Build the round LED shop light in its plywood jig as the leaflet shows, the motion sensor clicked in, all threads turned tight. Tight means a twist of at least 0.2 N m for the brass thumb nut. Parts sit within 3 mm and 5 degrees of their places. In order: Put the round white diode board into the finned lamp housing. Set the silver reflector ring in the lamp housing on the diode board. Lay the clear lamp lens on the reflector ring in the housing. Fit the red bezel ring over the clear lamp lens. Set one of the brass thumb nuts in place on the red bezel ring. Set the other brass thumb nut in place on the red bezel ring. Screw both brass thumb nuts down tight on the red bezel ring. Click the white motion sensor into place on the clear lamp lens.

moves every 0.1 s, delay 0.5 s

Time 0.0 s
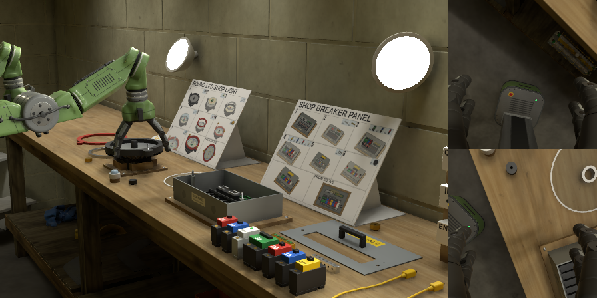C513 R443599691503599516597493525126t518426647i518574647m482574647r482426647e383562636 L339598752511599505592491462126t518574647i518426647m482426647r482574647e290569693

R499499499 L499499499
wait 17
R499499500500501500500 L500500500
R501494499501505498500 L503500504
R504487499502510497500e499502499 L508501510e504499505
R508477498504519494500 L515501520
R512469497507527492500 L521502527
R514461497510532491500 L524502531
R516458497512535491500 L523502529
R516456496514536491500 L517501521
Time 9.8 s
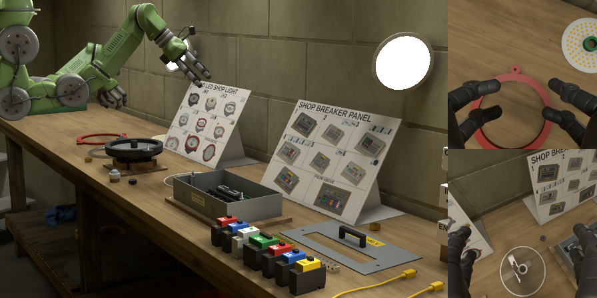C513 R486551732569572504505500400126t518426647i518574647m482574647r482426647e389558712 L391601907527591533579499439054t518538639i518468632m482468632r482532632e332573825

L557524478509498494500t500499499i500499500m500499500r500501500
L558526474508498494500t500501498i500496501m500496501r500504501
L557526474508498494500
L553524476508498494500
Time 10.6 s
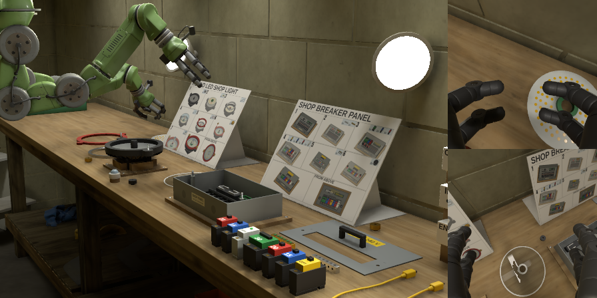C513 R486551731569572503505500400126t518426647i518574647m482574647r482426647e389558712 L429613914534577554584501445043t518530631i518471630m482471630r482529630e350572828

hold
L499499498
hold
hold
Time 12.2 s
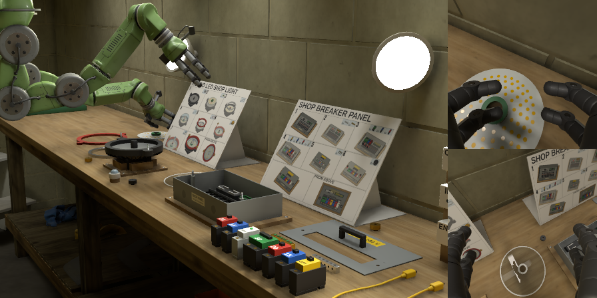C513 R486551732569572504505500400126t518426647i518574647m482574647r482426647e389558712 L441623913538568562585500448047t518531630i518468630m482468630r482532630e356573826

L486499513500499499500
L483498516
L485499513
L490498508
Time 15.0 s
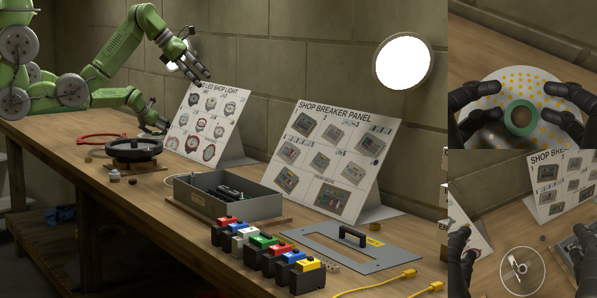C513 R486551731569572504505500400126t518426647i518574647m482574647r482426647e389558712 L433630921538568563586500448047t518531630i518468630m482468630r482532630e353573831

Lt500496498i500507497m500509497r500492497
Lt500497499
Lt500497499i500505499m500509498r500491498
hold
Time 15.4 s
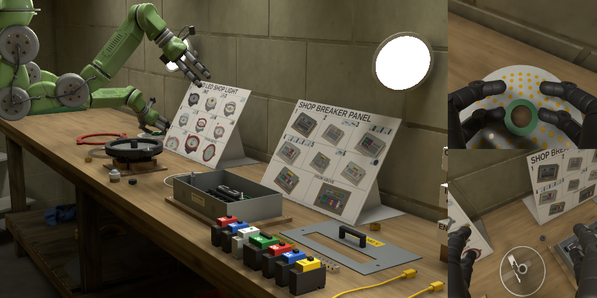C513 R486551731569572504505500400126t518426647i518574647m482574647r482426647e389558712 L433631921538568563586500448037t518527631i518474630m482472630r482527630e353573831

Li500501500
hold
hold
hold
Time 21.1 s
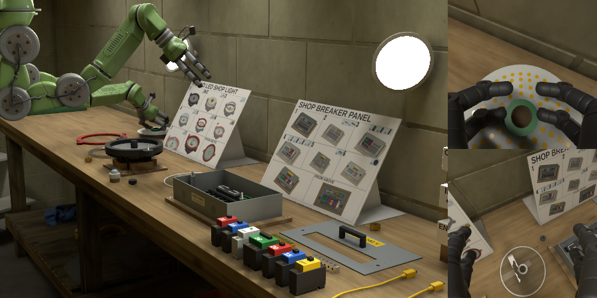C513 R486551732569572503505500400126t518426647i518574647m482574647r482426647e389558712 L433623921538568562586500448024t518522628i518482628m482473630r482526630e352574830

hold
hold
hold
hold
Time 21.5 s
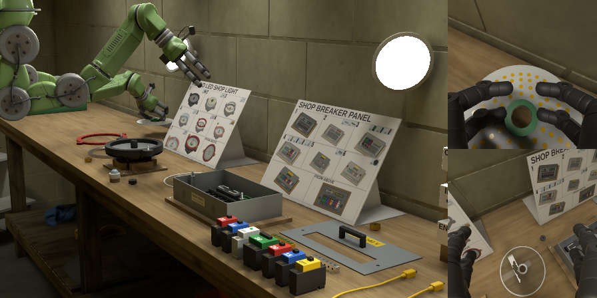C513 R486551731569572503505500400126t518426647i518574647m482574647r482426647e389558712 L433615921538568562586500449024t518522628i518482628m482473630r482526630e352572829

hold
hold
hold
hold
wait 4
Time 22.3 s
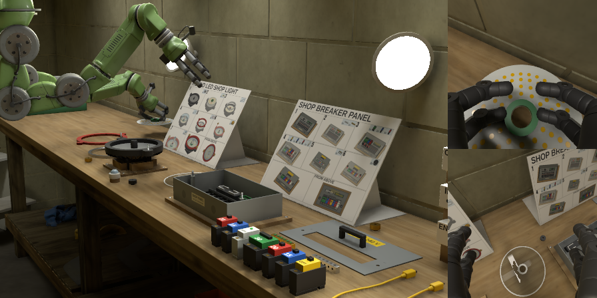C513 R486551732569572503505500400126t518426647i518574647m482574647r482426647e389558712 L433615921538568562586500449024t518522628i518482628m482473630r482526630e352572829

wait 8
L495494495500501500500
L489488490500502500500
L480480482500504500500
L473472474500505500500
L466466468500506501500
L464463465500506501500
L466464464500507500500
L473467463499507500500
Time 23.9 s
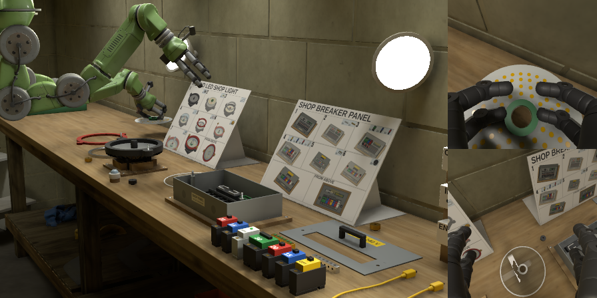C513 R486551732569572503505500400126t518426647i518574647m482574647r482426647e389558712 L431613919539568562585500447024t518522628i518482628m482473630r482526630e350574828

L489474461499507501500
L506482459499507501500
L523491456500507501500
L534496455500507500500
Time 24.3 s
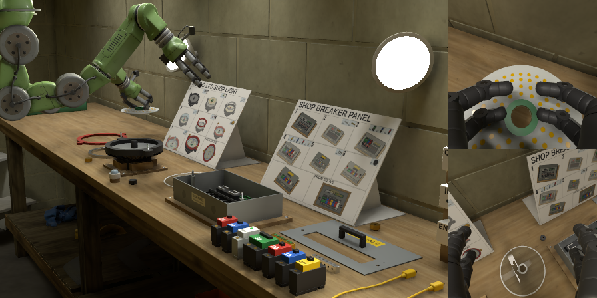C513 R486551731569572503505500400126t518426647i518574647m482574647r482426647e389558712 L417598905544568558580500440024t518522628i518482628m482473630r482526630e338581819

L536498458500506500500
L532499464499505500500
L522499473499504500500
L512499484500503500500
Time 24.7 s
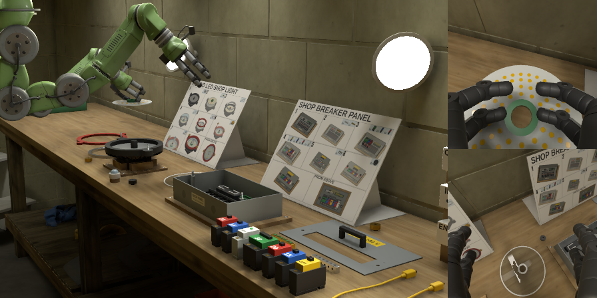C513 R486551732569572503505500400126t518426647i518574647m482574647r482426647e389558712 L415589888550568553573500432024t518522628i518482628m482473630r482526630e332583811

L505499493
hold
hold
hold
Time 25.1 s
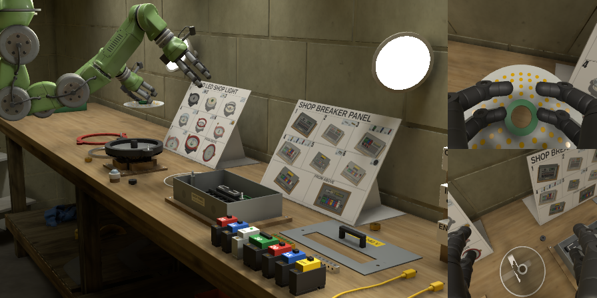C513 R487551731569572503505500400126t518426647i518574647m482574647r482426647e389558712 L428589873553569550568501427024t518522628i518482628m482473630r482526630e337583806

hold
hold
hold
B499498500
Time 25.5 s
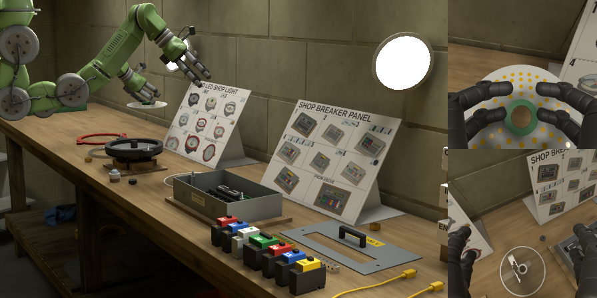C513 R486551731569572504505500400126t518426647i518574647m482574647r482426647e389558712 L432589869554569548566501425024t518522628i518482628m482473630r482526630e338582805

B495491500
B488478501
B481464502
B475454502
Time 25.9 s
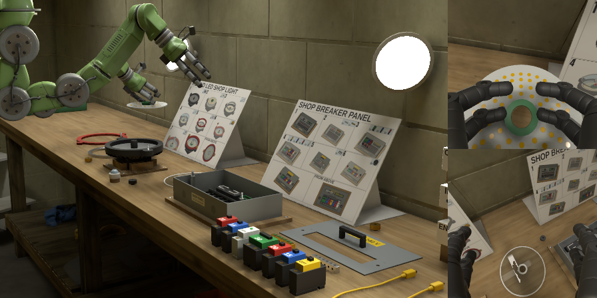C513 R486551731569572504505500400126t518426647i518574647m482574647r482426647e389558712 L432589869554569548566501425024t518522628i518482628m482473630r482526630e338582805

L500494491 B472449501
L499497495500500500500 B472448501
B476453502
L499502505 B481463502
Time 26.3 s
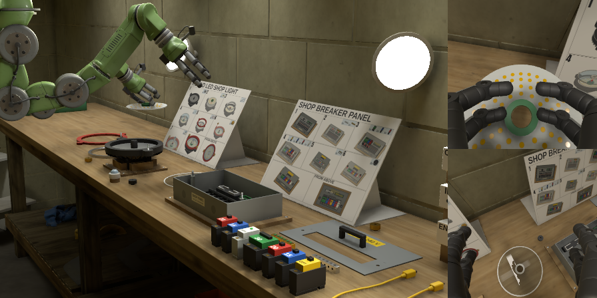C513 R486551728569572503506499400126t518426647i518574647m482574647r482426647e389558708 L432590865554569548566500425024t518522628i518482628m482473630r482526630e338582801

B487476501
hold
hold
hold
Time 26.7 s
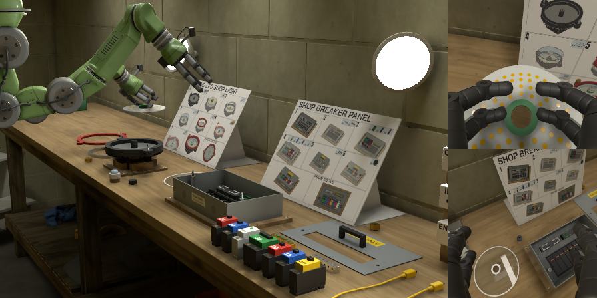C513 R488551703569572504506500400126t518426647i518574647m482574647r482426647e390558685 L432588841554568549566501425024t518522628i518482628m482473630r482526630e339582778

hold
hold
hold
hold
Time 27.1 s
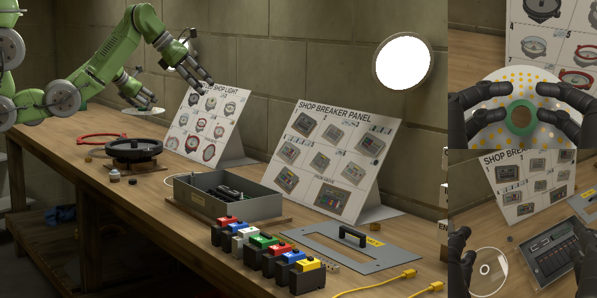C513 R489552692569572505506500400126t518426647i518574647m482574647r482426647e391558673 L433589829554569549567501425024t518522628i518482628m482473630r482526630e340582765

hold
hold
hold
hold
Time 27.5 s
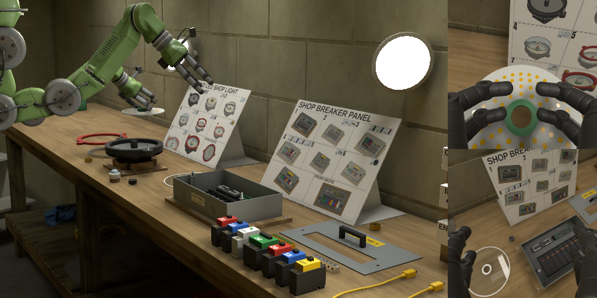C513 R488551694569572504506500400126t518426647i518574647m482574647r482426647e391558673 L432589831554569548567500425024t518522628i518482628m482473630r482526630e340582766

hold
hold
hold
hold
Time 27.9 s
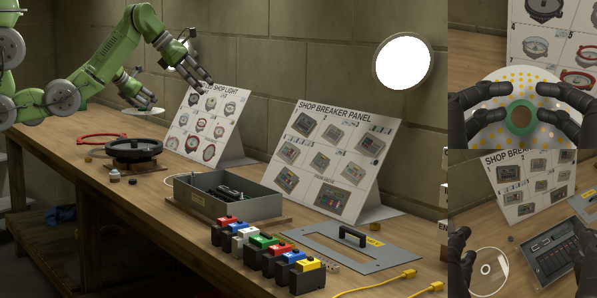C513 R489551693569572504506500400126t518426647i518574647m482574647r482426647e391558673 L433589830554569549567500425024t518522628i518482628m482473630r482526630e340582766

hold
hold
hold
hold
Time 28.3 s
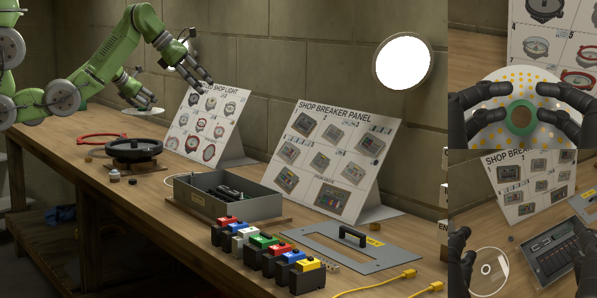C513 R488551693569572504506500400126t518426647i518574647m482574647r482426647e391558673 L433589830554569549567500425024t518522628i518482628m482473630r482526630e340582766

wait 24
L499501492500501500500
L498502483500503500500
L498505468500505500500
L497507456500507500500
L497510445500509500500
L497511441500511500500
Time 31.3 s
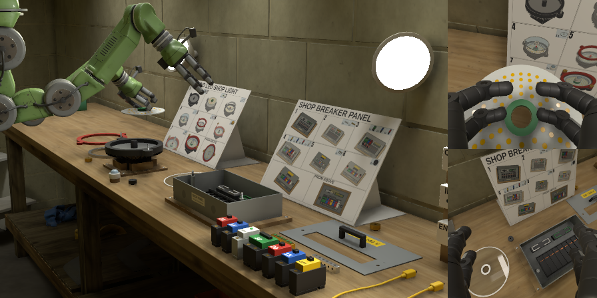C513 R489551693569572504506500400126t518426647i518574647m482574647r482426647e391558673 L433589830554569548567500425024t518522628i518482628m482473630r482526630e340582766

L498512439500511500500
L498511439500511500500
L498513443499510500500
L497514451499509500500
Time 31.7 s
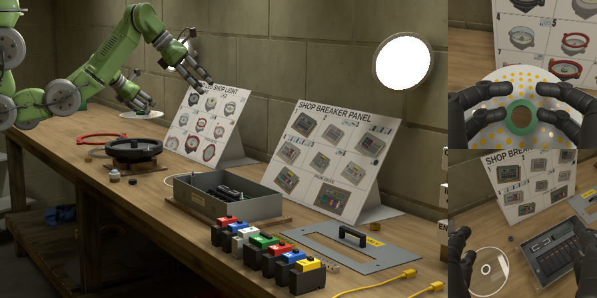C513 R489551693569572504506500400126t518426647i518574647m482574647r482426647e391558673 L432591818557569545561500421024t518522628i518482628m482473630r482526630e335585760

L498515465499506500500
L498514478499504500500
L499511490
L499506497
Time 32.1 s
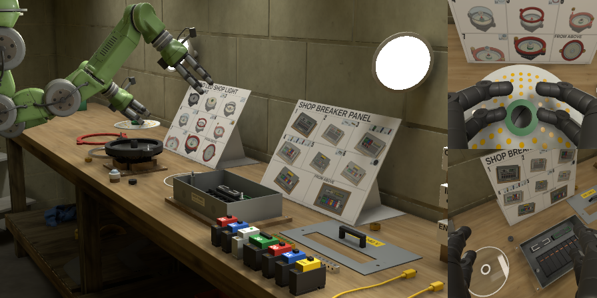C513 R488551693569572504506500400126t518426647i518574647m482574647r482426647e391558673 L432596793563568536549501413024t518522628i518482628m482473630r482526630e326590752

L499503500
hold
hold
hold
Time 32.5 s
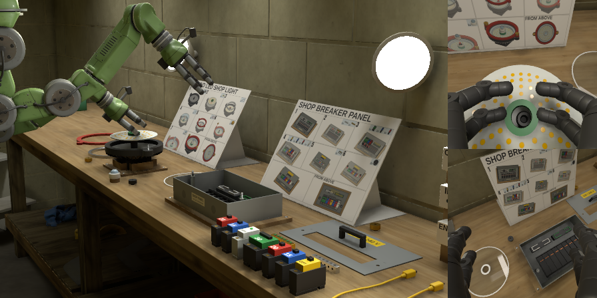C513 R488551693569572504506500400126t518426647i518574647m482574647r482426647e391558673 L431602777566569530541500409024t518522628i518482628m482473630r482526630e321593748

hold
hold
hold
hold
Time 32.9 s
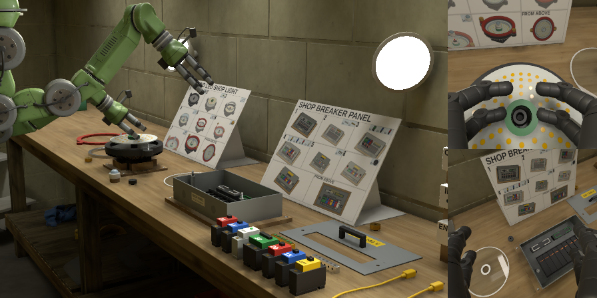C513 R489551693569572504506500400126t518426647i518574647m482574647r482426647e391558673 L431605776567569529540500408024t518522628i518482628m482473630r482526630e320593748

hold
hold
hold
hold
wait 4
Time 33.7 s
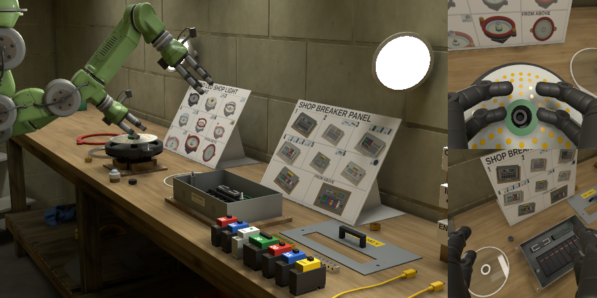C513 R489551693569572504506500400126t518426647i518574647m482574647r482426647e391558673 L431604776567569529540500408024t518522628i518482628m482473630r482526630e320593748

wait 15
L499500501
L499501501
L499503501
L498505500
L498507500
L499510500
L499512500
L499512500
L498510500
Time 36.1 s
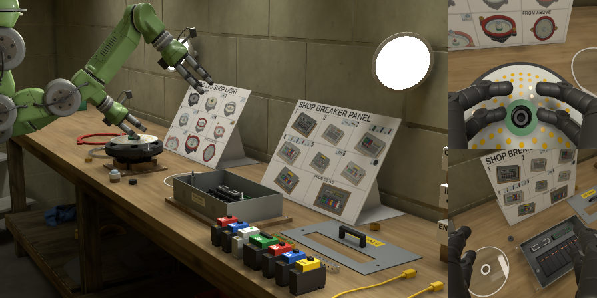C513 R489551693569572504506500400126t518426647i518574647m482574647r482426647e391558673 L431606777567569529540500408024t518522628i518482628m482473630r482526630e320593748

L498506500t500503501i500497501m500505498r500495498
Lt500507502i500491503m500499500r500501500
L499501499t500509502i500487503m500495501r500506501
Lt500507501i500489502m500495501r500506501
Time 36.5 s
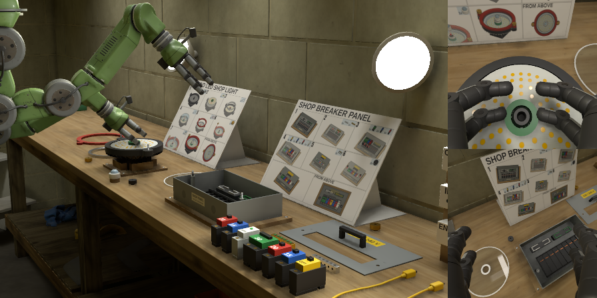C513 R489551693569572504506500400126t518426647i518574647m482574647r482426647e391558673 L431610777567569529540500408024t518522628i518482628m482473630r482526630e318595748

Lm500495501r500506501
Lm500495501r500505501
Lr500505501
Lm500496501
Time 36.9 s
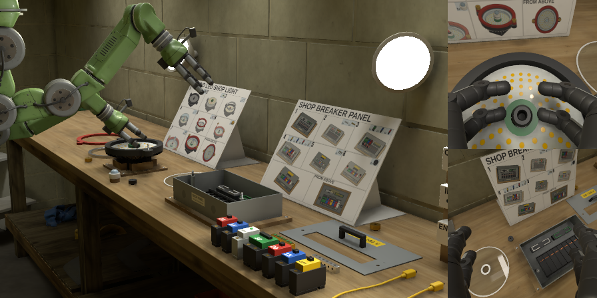C513 R488551693569572504506500400126t518426647i518574647m482574647r482426647e391558673 L431612777567569529540500408034t518526630i518477630m482472630r482527630e317595748

hold
Lm500497501
hold
hold
L499499500
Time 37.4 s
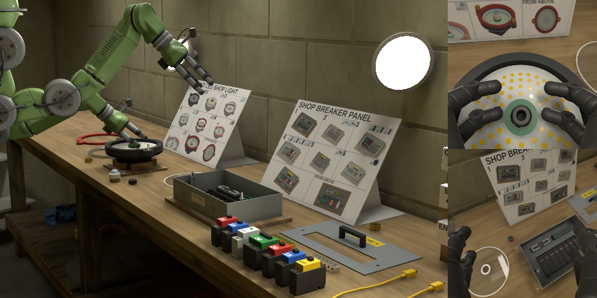C513 R488551693569572504506500400126t518426647i518574647m482574647r482426647e391558673 L431612777567569529540500408048t518532630i518468631m482468630r482532630e318595748

L499496500m500498501r500501501
L498487502m500499501
L496478505501499500500t500502503i500497504m500498504r500501504
L490472513500496500500t500506509i500491512m500494511r500506511
L483470524500493500500t500512515i500490514m500490514r500510514
L475473537499490501500t500515512i500484511m500485511r500515511
L469477547499487502500t500518507i500484505m500485505r500515505
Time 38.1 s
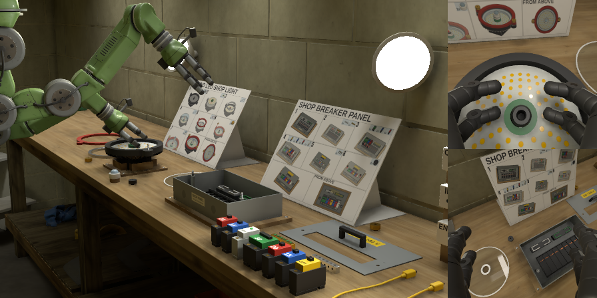C513 R489551693569572504506500400126t518426647i518574647m482574647r482426647e391558673 L431611777566569529540500408047t518532630i518468631m482466631r482534631e318595748

L465483553499485502500
L464488555500485502500
L464494555500485501500
L464498555499485501500
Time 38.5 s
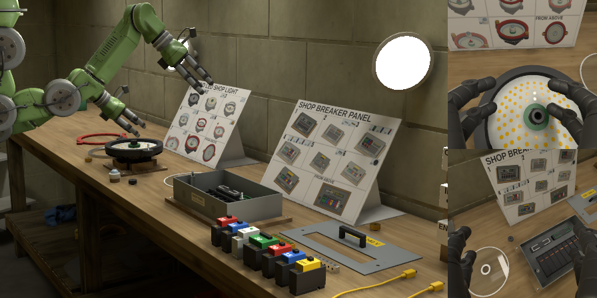C513 R489551693569572504506500400126t518426647i518574647m482574647r482426647e391558673 L426600784564569533546500411067t518541643i518458643m482456644r482543644e319593749

L465504552499485502500
L469511547499485502500
L477526535500485501500
L485541524500485501500
